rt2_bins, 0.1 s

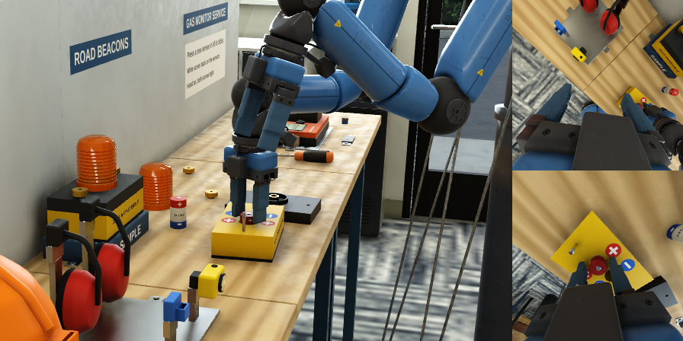R 514 -1 919, 0 0 -100, 45 -89 0, 43. L 589 213 1122, 31 0 -95, 0 -100 0, 94. Base. Camera 1061 1412 1426, -35 -90 -27, -93 36 3

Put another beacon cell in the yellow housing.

0 130 126 137 128 128 127 139 128 128 128 128 128 128 0 128 128 128
